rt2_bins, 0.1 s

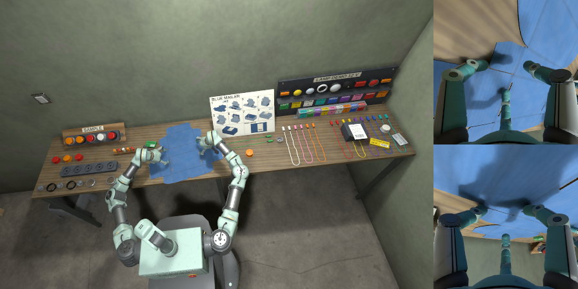R 714 -134 879, 33 40 -86, -30 91 30, 71, tips 0 -45 147, 37 21 147, -37 21 147. L 669 137 878, 41 -28 -87, 81 -34 48, 70, tips 0 43 147, 38 -21 146, -37 -21 147. Base. Camera -188 -295 2238, 55 4 -83, -9 -99 -10

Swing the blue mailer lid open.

0 116 128 128 128 128 124 126 128 128 128 128 128 128 128 128 128 121 128 128 128 128 124 127 128 128 128 128 128 128 128 128 128 128 128 128
